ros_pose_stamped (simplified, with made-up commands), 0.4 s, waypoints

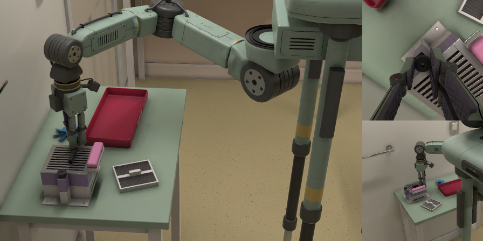R 715 74 836, 0 1 -100, -71 71 1, 20. Base. Camera 328 1284 1690, 8 -84 -54, -100 -9 0
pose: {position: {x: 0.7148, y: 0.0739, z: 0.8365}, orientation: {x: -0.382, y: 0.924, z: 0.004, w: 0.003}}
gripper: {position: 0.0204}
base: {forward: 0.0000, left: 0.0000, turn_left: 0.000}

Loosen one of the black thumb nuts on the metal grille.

pose: {position: {x: 0.7136, y: 0.0716, z: 0.8365}, orientation: {x: -0.770, y: 0.638, z: -0.001, w: 0.000}}
gripper: {position: 0.0000}
